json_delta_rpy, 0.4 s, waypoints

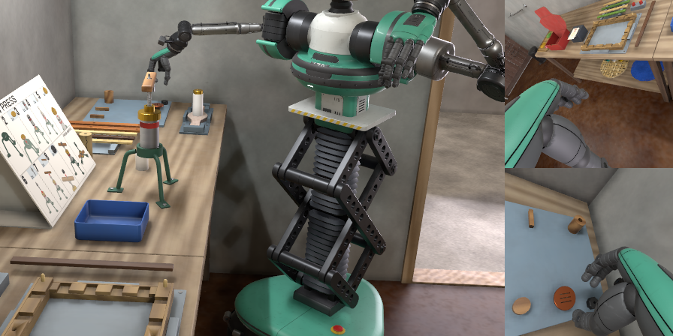R 54 -755 926, 0 0 -100, 11 -99 0, 40, tips 15 19 124, 24 74 125, 6 74 125, -10 41 66, -21 39 60. L 417 398 1198, 0 0 -100, -100 0 0, 96, tips 15 12 123, 21 -106 124, 4 -106 125, -13 -107 122, -28 -104 102. Base. Camera 1637 1009 1472, -73 -59 -35, -65 76 5

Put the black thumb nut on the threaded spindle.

{"right": {"position": {"x": -74.8, "y": -53.0, "z": -62.0}, "rotation": {"roll": -0.3, "pitch": 0.0, "yaw": -2.3}, "thumb": {"thumb_x": 0.0, "thumb_y": 0.5, "thumb_z": 0.0}, "index": {"index_x": -0.1, "index_y": -0.7, "index_z": -0.1}, "middle": {"middle_x": 0.0, "middle_y": -0.5, "middle_z": 0.0}, "little": {"little_x": 0.2, "little_y": 0.0, "little_z": 0.1}}, "left": {"position": {"x": 0.6, "y": -0.4, "z": 0.4}}, "base": {"forward": 0.0, "left": 0.1, "turn_left": 0.0}}
